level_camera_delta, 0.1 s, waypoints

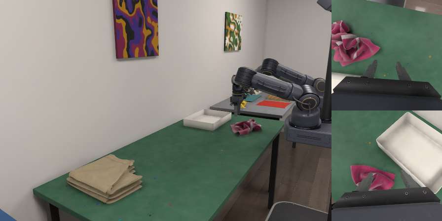R 513 446 1906, -49 86 -16, -27 2 96, 80. L 467 445 1659, 2 100 -2, -50 -1 -86, 53. Base. Camera 1416, 0 24 97, 100 2 0

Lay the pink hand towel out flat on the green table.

R502517507505508487491 L510518509501478501500 B500499500
